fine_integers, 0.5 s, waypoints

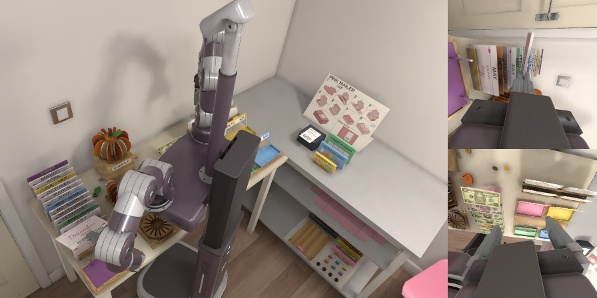R 205 -421 371, 0 1 -100, 1 -100 -1, 94. L 231 348 209, 94 -12 -31, 28 -23 93, 3. Base. Camera -369 819 1434, 22 -67 -71, -89 -44 13
20549,-42143,37133,-31358,-129,-29,9400,23109,34765,20899,16658,11947,10848,276,0,0,0

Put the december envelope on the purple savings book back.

20467,-42117,37153,-31373,-130,-44,9400,13026,35977,14205,15209,10853,8729,17,7,1,0
